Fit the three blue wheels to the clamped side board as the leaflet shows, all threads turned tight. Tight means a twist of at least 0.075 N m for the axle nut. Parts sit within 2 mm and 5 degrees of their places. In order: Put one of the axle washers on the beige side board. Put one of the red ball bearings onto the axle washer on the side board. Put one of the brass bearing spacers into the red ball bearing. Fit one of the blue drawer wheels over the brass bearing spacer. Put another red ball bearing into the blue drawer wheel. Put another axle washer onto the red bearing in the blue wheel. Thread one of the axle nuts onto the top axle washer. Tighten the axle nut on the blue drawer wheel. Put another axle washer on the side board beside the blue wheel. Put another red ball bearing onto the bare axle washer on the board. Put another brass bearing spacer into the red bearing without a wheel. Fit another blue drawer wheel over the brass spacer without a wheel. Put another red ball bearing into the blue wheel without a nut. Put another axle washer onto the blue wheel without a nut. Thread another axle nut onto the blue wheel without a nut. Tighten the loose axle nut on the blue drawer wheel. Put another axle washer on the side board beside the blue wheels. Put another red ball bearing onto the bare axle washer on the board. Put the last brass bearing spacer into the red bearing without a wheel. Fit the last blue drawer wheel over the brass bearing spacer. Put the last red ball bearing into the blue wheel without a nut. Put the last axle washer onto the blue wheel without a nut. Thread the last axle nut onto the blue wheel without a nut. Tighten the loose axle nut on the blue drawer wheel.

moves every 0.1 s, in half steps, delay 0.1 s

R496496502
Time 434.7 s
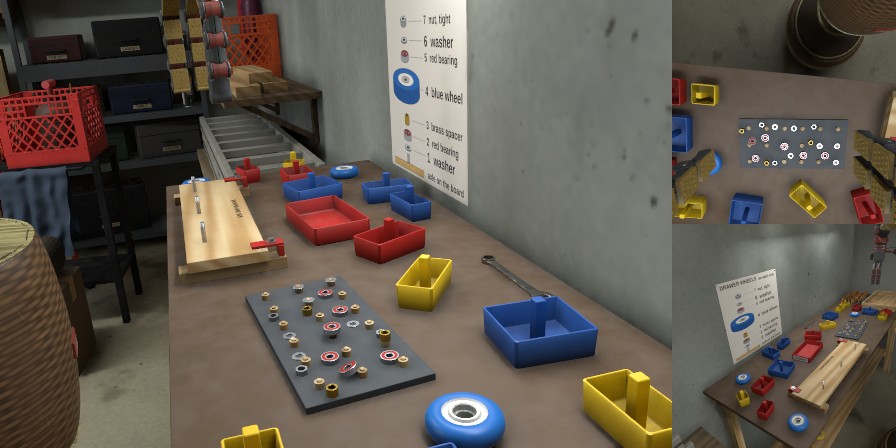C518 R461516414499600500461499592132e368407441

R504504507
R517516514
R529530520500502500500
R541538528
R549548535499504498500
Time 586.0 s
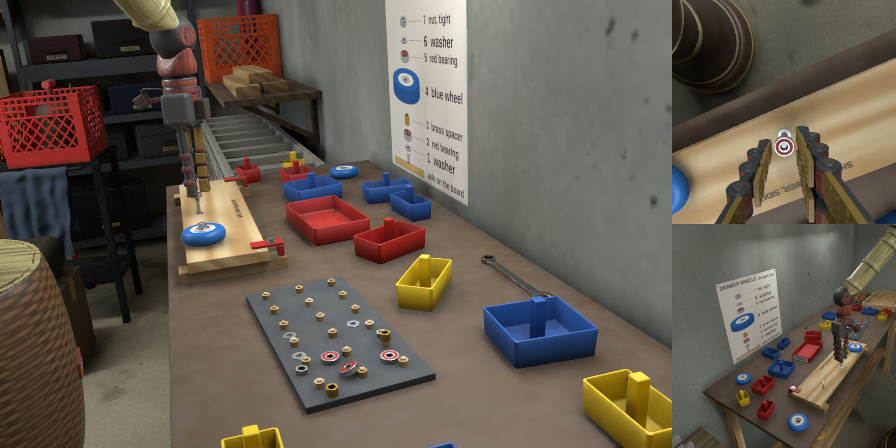C518 R421570544499600499510501599026e375430483

hold
hold
R499498498500500500487
hold
hold
hold
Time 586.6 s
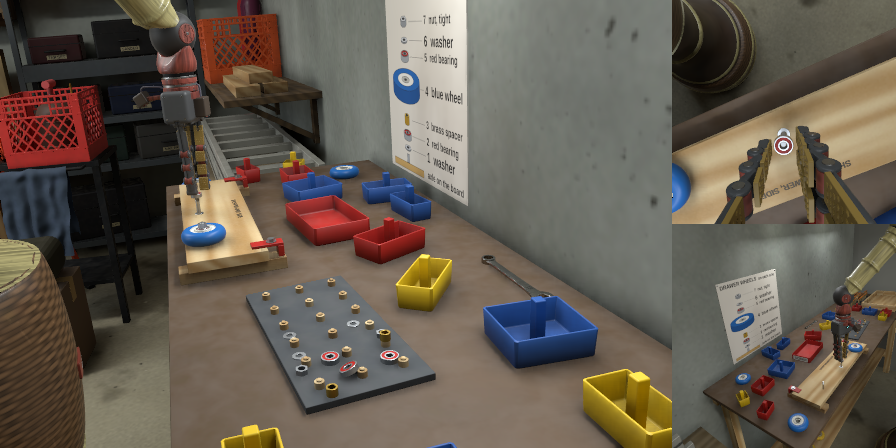C518 R421570544499600499510501599026e375430483

hold
hold
hold
hold
R501506497
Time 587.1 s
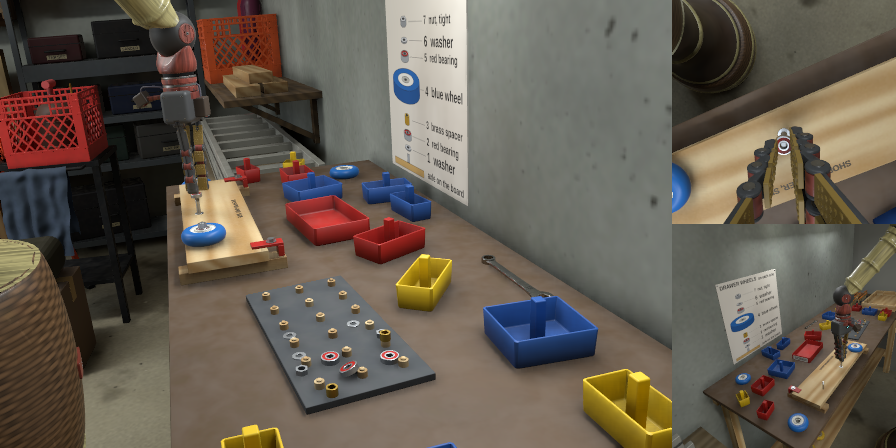C518 R421569544499600499510501599013e375429483

R501514497
R498520496
R498528496
R498536496
R498544496
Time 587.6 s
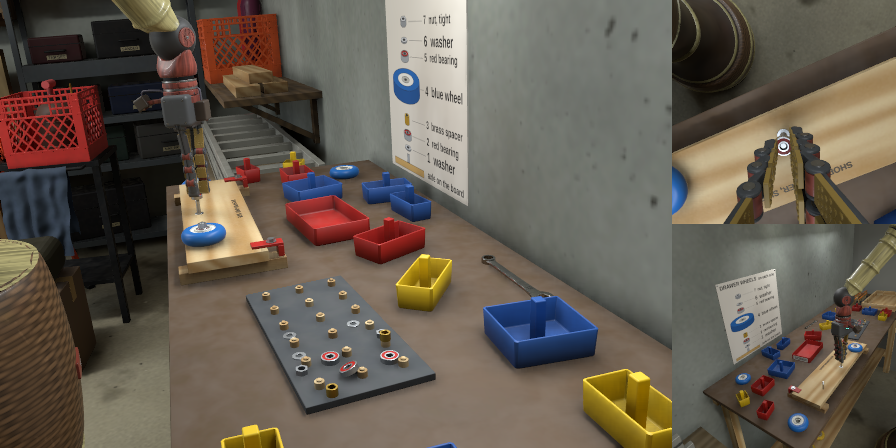C518 R421572544500600499510501599013e376430484

R498548496
R497550495
R497546495
R497542495
R496534493
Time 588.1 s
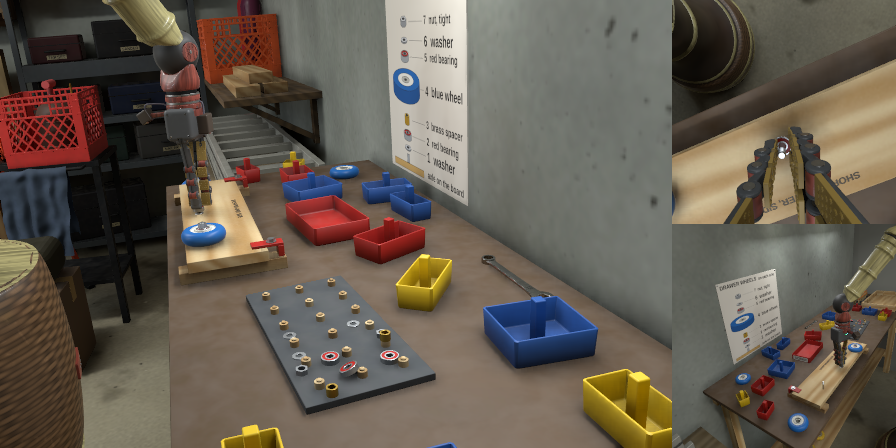C518 R422578545499600499510501599013e378433487

hold
hold
R497502495
R496476493500502500503
R499442487502504499500
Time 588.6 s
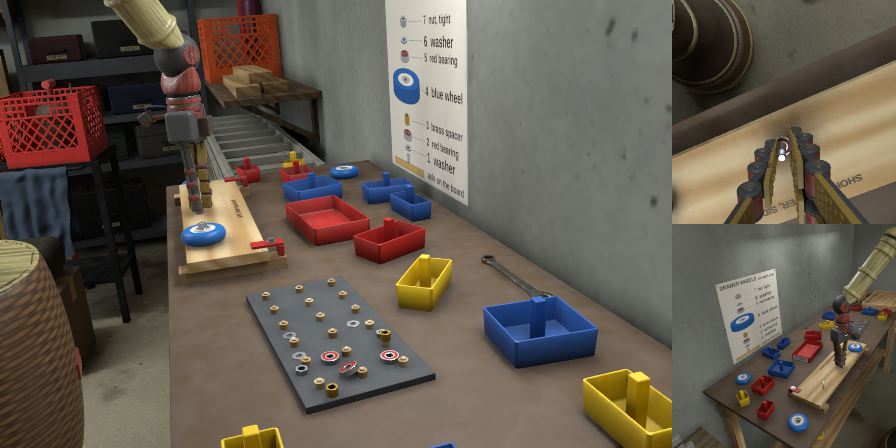C518 R422578545499600498510502599013e378434488

R505414472502508499500
R520424441500512500500
R535452414500514500500
R544476402500516500500
R546486401498516501500
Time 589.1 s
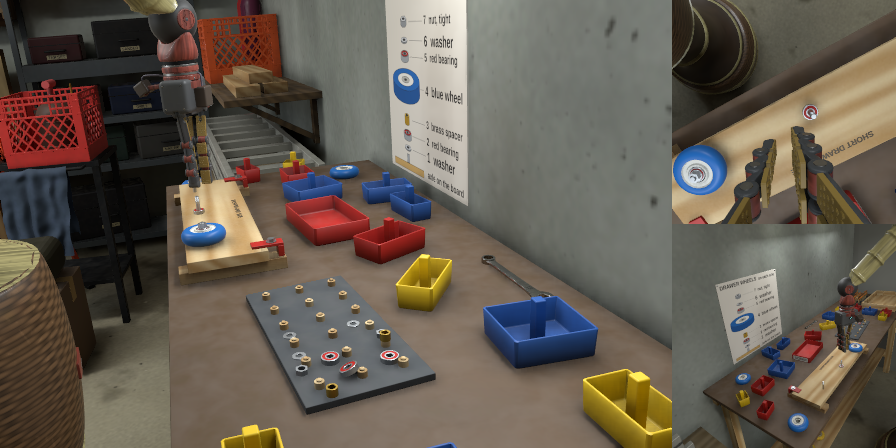C518 R427563531500600500520500598016e372426474

R545494400498516501500
R544498398497516499500
R545498395497516499500
R545498395497516499500
R546498397497516499500
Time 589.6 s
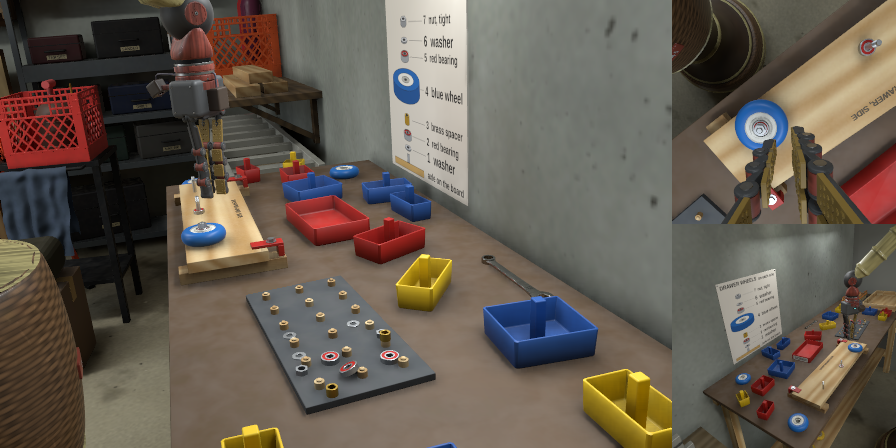C518 R438562505499600500534500594016e372424463

R545498395497516499500
R545498395497516499500
R545500395497516499500
R546500397497516499500
R546500397497516499500
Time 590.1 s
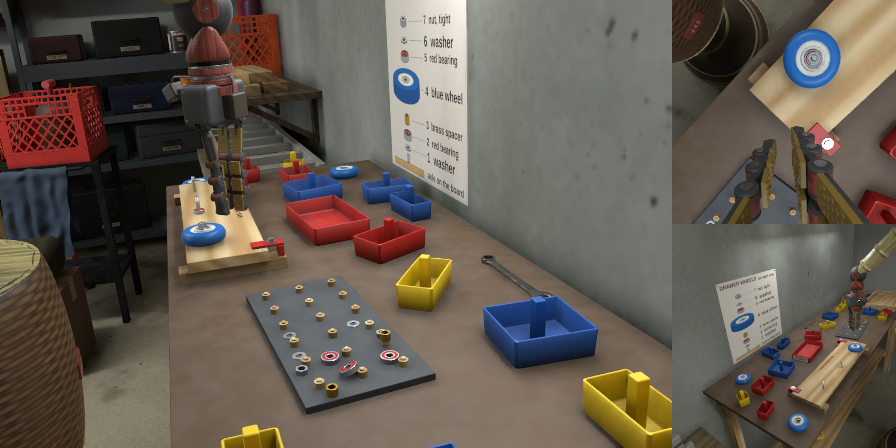C518 R450562478498600501548500588016e375423456

R545498395497514499500
R545498395497514499500
R546498397497516499500
R546498397497516499500
R546498397497516499500
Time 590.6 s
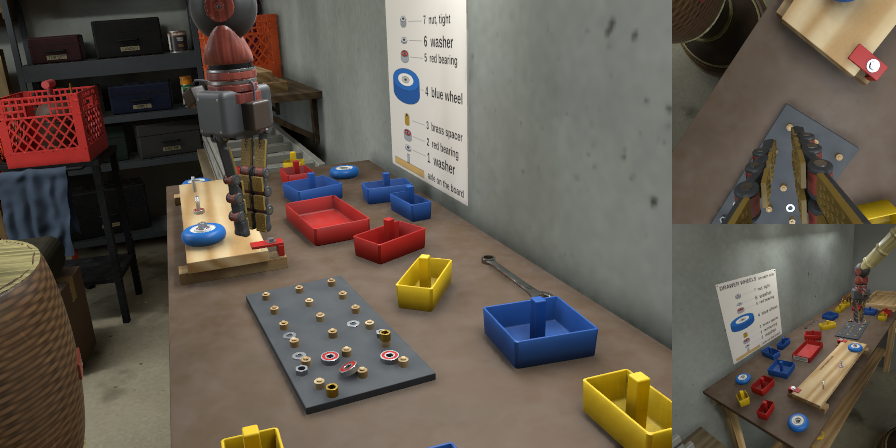C518 R462562451498600501560500580016e382425449

R546498397497516499500
R544500398497516499500
R544500398497516499500
R544498398497516499500
R544500398497516499500
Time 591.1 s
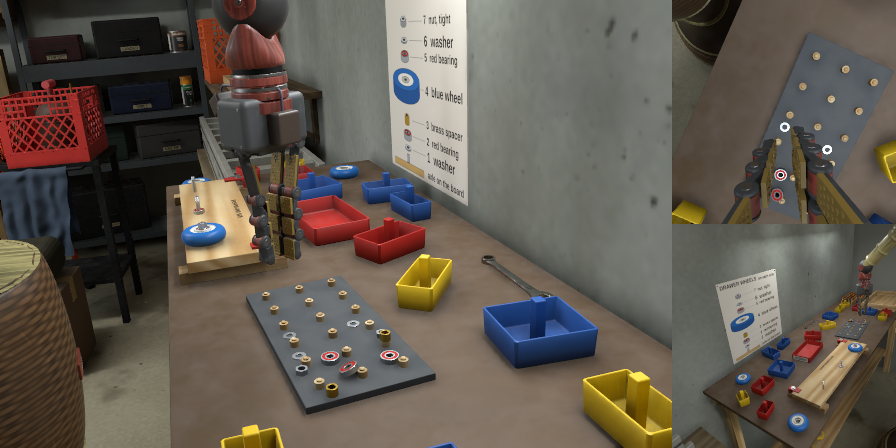C518 R474562425498600501571500570016e392429440

R544506398497516499500
R543516401499516498500
R541532409499516498500
R535548419497514499500
R524564444497514499500
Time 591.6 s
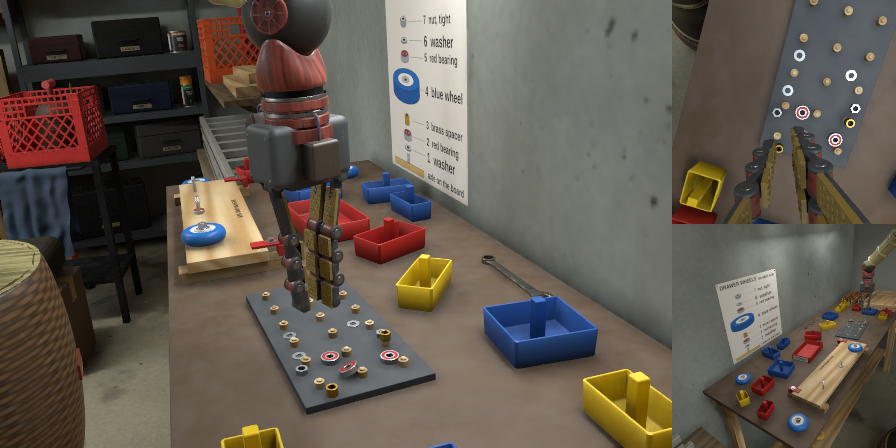C518 R485567399498600502580500559016e404436428

R512568468497512499500
R503558489497508499500
R499538498
R498518501
hold
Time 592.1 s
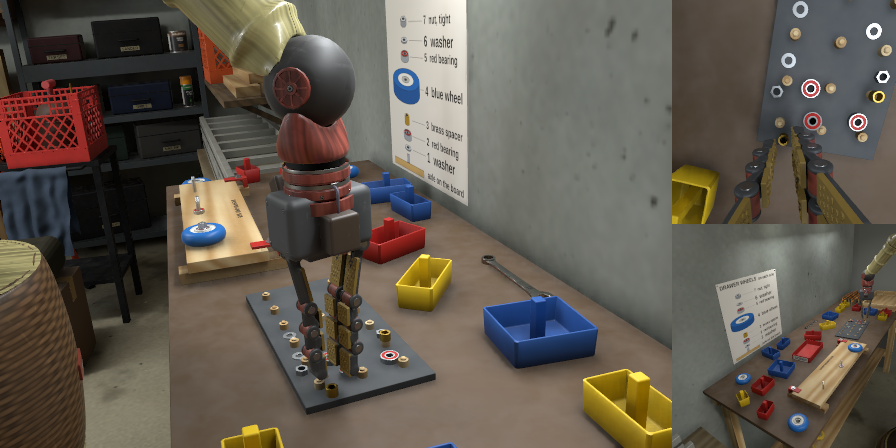C518 R488582393498600501585501553016e413445422

R497498499
hold
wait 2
R497496504
hold
hold
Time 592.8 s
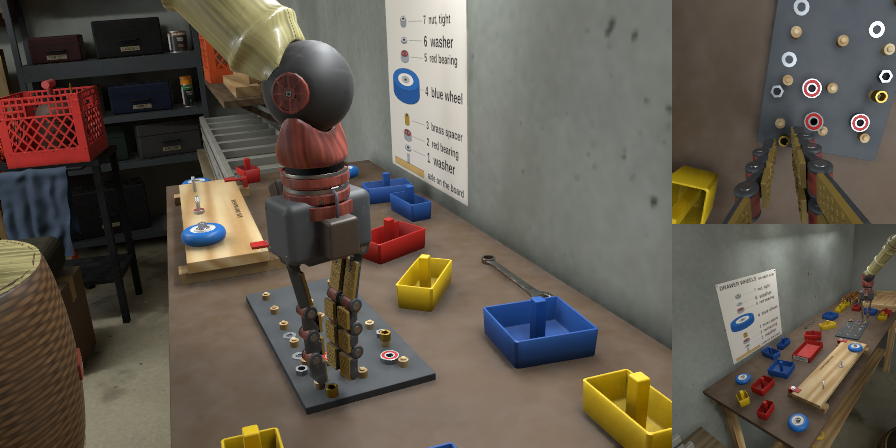C518 R488582393498600500585501553016e413445421

R496496502
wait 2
R496504500
R496512500
R496516500
R498514501
